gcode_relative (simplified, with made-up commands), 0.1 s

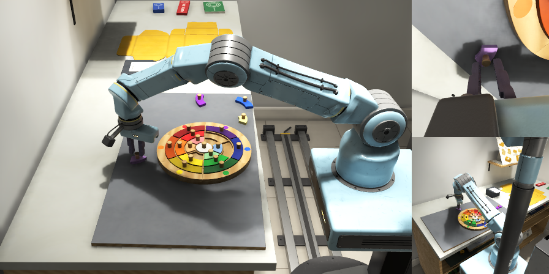R 700 -95 51, 1 1 -100, -94 34 0, 21. Base. Camera 468 958 859, 2 -81 -58, -100 -2 0

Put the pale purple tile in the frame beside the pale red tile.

G91 G1 X-0.8 Y0.0 Z-3.1 A0.0 B0.0 C0.0 S0.3
